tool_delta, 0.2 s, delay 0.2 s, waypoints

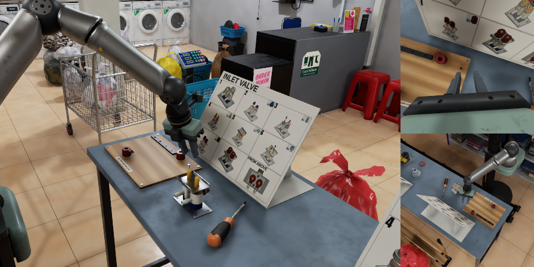R -17 512 953, 22 95 23, 83 -6 -56, 30. Base. Camera 582, 1 43 90, 100 -3 0

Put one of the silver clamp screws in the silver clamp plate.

R511484528499506520500 B500500500
